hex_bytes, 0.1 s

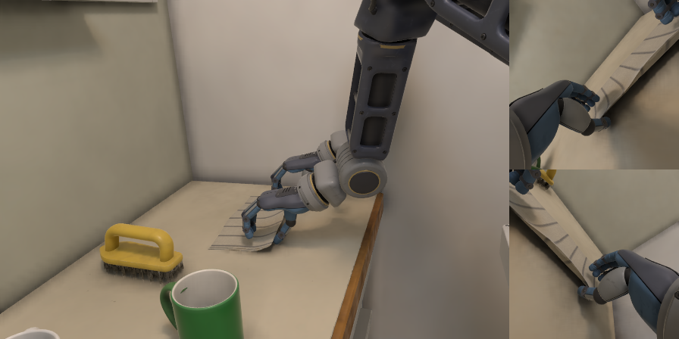R 41 354 857, -37 92 11, -88 -39 27, 33, tips 13 19 104, 18 65 105, 3 63 106, -11 62 102. L -12 354 685, -37 92 11, 88 39 -26, 34, tips 13 -18 104, 18 -64 106, 3 -65 105, -11 -62 102. Camera 374, -3 32 95, 100 9 0

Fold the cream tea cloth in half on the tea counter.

8037EB7F78227FF7F47638047F17FE8008008008008008008008008008008127F87E47FB8017478018177FD800800800800800800800800800
